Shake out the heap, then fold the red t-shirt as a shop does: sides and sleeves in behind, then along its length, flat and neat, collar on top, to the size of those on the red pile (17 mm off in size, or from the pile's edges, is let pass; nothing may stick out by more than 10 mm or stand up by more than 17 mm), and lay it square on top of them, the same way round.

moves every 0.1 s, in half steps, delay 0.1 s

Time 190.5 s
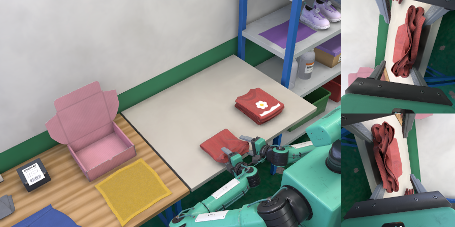C544 R556852554434531569482405525067e675856551 L533852538457531585518595475066e484838435

R502506497 L502506497
R502506497500500500492 L502506497500500500490
R502506497 L502506497500500500491
R503506495500500500492 L502506497500500500490
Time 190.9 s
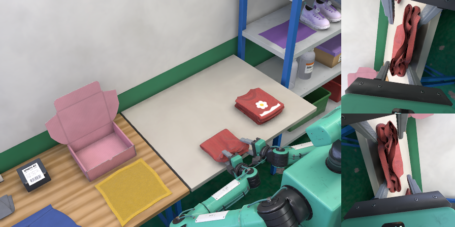C544 R556854554434531569482405525050e676856551 L534854538457531585518595475050e484839434

R503508495 L502508497500500500490
R502508497500500500491 L502508497500500500490
R502506497 L502506497500500500490
R502506497500500500490 L502506497500500500490
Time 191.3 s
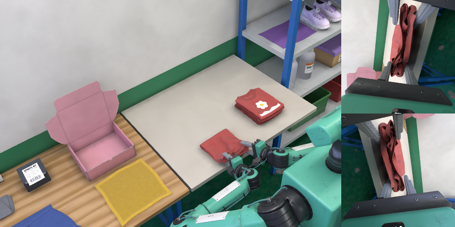C544 R557856553434531569482405525033e676857550 L534856537457531585518595475030e484840434

R502506497500500500490 L503506495500500500493
R504506498502500501490 L502506497500500500490
R504506498502500501490 L502506497
R502506497500500500495 L502506497502500501491
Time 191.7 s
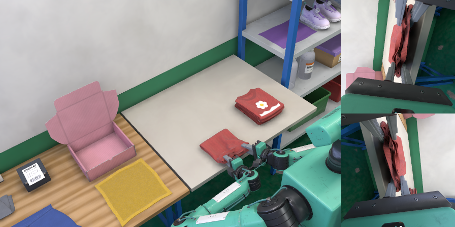C544 R557857553434530569482405525013e677858549 L534858537457531585518595474017e485840433

R502506497 L502506497
R502508497 L502508497500500500494
R502508497 L503506495500500500494
R502506497e500498503 L503506495500500500495
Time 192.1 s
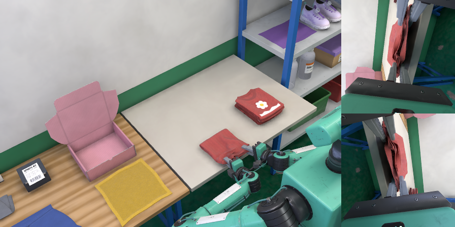C544 R557859552434531569482405525008e678858549 L534859536457530585518595475010e485841432

Re499496504 L502504497500500500495
R501500498 L501500498500500500495
hold
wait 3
R500482500492500494500 L499482502492500494500
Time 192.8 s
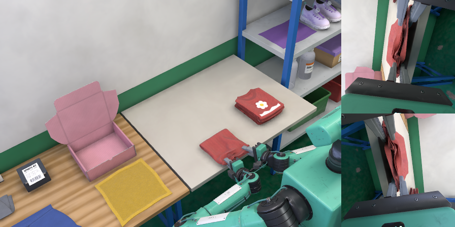C544 R557860552434531569482405525008e678858549 L535860536457531585518595475010e485842432

R499466502484500488500 L498466503484500488500e485472521
R498460503482500487500 L498460503480500486500e483466524
R498460503482500487500 L499462502480500486500e487470522
R497462505480500486500 L497462505480500486500e488470524
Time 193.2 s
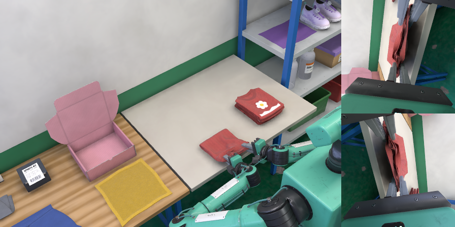C544 R557855553437541566476409534008e674856552 L534855537459541581524591466010e483837435

R494464508480500486500 L494464508480500486500
R493464510480500486500 L493464510480500486500
R493464510479500485500 L493464510480500486500
R495464511479500485500 L493464510480500486500
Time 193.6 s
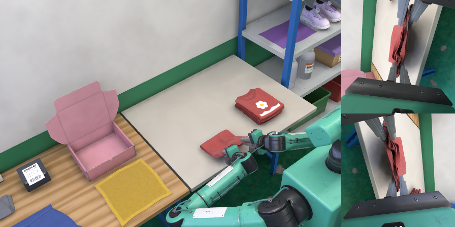C544 R556846555443559557466419548008e664850558 L533846539465559573534581452010e480829442

R493464510480500486500 L493464510479500485500
R492464511480500486500 L491464513479500485500
R490462515479500485500 L488462516479500485500
R487462518479500485500 L487462518479500485500
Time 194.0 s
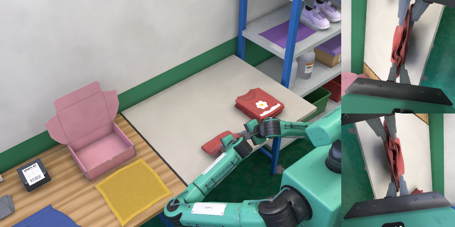C544 R554840557449571548459430559008e657846561 L531840541472571564541570441009e480824446

R488462516479500485500 L488462516479500485500
R488462516479500485500e461452524 L490460517479500485500
R488460516480500486500e470438532 L488460516479500485500
R491462516480500486500e476436534 L490464515479500485500
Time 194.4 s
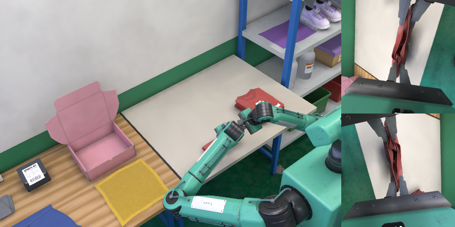C544 R551832561458583535451446569008e647838565 L528832545480583552548554431009e480818453

R492466511480500486500e479438529 L492468511480500486500
R492468511482500487500e482436526 L492466511482500487500
R492466511482500487500e484440523 L494466513482500487500
R494466513481500489500e483440520 L492466511482500487500e501458523
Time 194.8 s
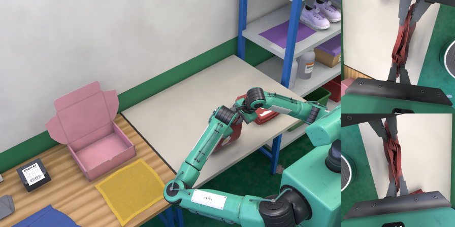C544 R548824565468592521446464576008e641820573 L525824549491592537554536424009e481810461

R495464511481500489500e487438518 L495466511482500487500e495442521
R501462508485500490500e493440517 L500462507485498490500e497440518
R507460507489500492500e500442517 L507458507487500491500e500440517
R513460506490500493500e506442516 L511458508489500492500e502440518
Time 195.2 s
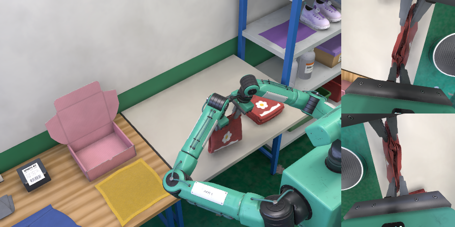C544 R547816568476597509444479580008e640807577 L524816552499597525556522420009e481797465

R513458506490500493500e507442515 L513458506490500493500e504442518
R511458508490500493500e505444511 L513458506490500493500e506444516
R511456508490500493500e506444509 L513458506490500490500e507446517
R513458506490500493500e504444508 L513458506490500490500e511456520
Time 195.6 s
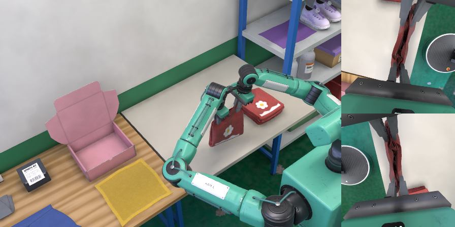C544 R550808570481598503443487581008e641797579 L527809553504598519557513419009e481787468

R511460505490500493500e504450505 L510460507490500493500e513462516
R508474503e500466503 L506476502e509474511
L503490500
hold
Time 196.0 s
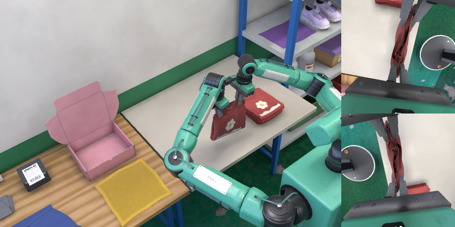C544 R552801571485599497443494582008e643787580 L529801555508599512558505418009e484778470

R500498497
hold
hold
hold
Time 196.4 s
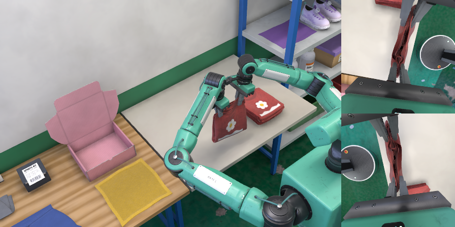C544 R552801571485599497443494582008e643787580 L528801555508599512558505418009e484778470

hold
hold
hold
hold
